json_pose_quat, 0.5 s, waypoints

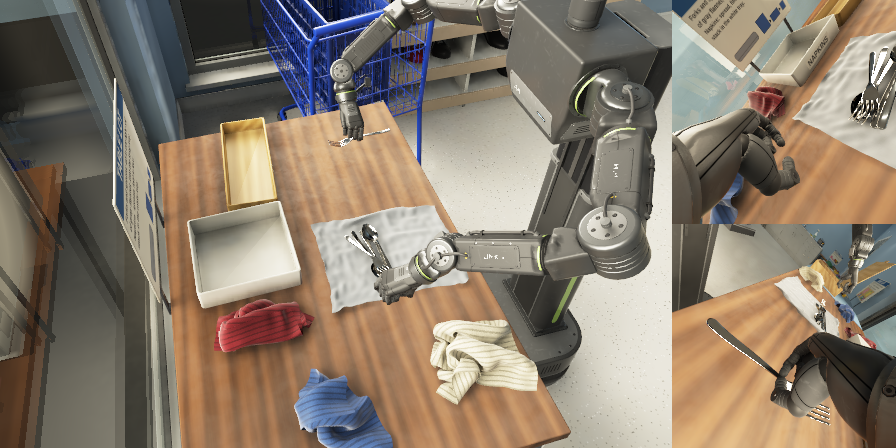R 441 -349 849, -1 0 -100, -3 100 0, 0, tips 15 30 90, 16 44 92, 5 38 54, -9 35 48, -18 35 44. L 525 264 902, 0 0 -100, -94 34 0, 9, tips 15 -24 90, 15 -55 91, 5 -37 62, -8 -34 56, -18 -33 50. Base. Camera 789 919 1906, -14 -66 -74, -97 24 -3
{"right": {"position": [0.441, -0.349, 0.849], "rotation": [0.003, 0.014, -1.000, -0.002], "gripper": 0.000, "thumb": [0.015, 0.030, 0.090], "index": [0.016, 0.044, 0.092], "middle": [0.005, 0.038, 0.054], "ring": [-0.009, 0.035, 0.048], "little": [-0.018, 0.035, 0.044]}, "left": {"position": [0.525, 0.264, 0.902], "rotation": [0.001, -0.575, 0.818, 0.001], "gripper": 0.009, "thumb": [0.015, -0.024, 0.090], "index": [0.015, -0.055, 0.091], "middle": [0.005, -0.037, 0.062], "ring": [-0.008, -0.034, 0.056], "little": [-0.018, -0.033, 0.050]}, "base": [0.000, 0.000, 0.000]}

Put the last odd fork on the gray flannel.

{"right": {"position": [0.465, -0.211, 0.864], "rotation": [0.001, -0.291, -0.957, 0.001], "thumb": [0.016, 0.033, 0.088], "index": [0.017, 0.041, 0.090], "middle": [0.005, 0.037, 0.054]}, "left": {"middle": [0.005, -0.037, 0.063], "little": [-0.017, -0.033, 0.050]}}
